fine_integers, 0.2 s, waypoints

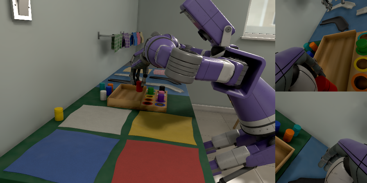R 580 -240 143, 0 0 -100, 99 10 0, 50, tips 15 14 124, 21 79 126, 4 79 125, -12 80 122. L 493 99 126, 1 0 -100, -74 68 -1, 27, tips 16 -26 124, 21 -69 125, 3 -67 126, -12 -62 122. Base. Camera 288 1063 385, 21 -93 -29, -97 -23 6
57986,-24009,14295,21039,23315,34,4993,1495,1404,12401,2096,7884,12554,409,7911,12540,-1245,7990,12178,49303,9944,12567,-12593,28640,-57,2702,1553,-2567,12404,2127,-6854,12526,344,-6683,12561,-1232,-6247,12197,0,0,0

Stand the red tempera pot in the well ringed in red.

57989,-23981,14279,21038,23308,23,4941,1501,1413,12402,2093,7898,12554,412,7916,12536,-1239,7951,12177,45559,9992,11818,-11428,29212,-3,1259,1635,-3854,12084,2084,-6028,12338,376,-6183,12414,-1236,-6317,12201,2,-2,0
